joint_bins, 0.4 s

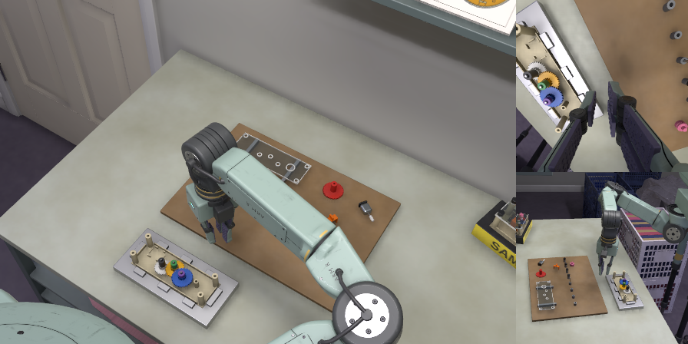R joints 31 107 -78 115 -69 94 15, 591 208 99, 0 -1 -100, 95 -32 0, 15. Torso joints 600. Base. Camera 148 -277 1148, 46 40 -80, 66 -75 1

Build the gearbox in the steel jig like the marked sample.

120 120 115 79 113 132 74 33 128 128 128 128
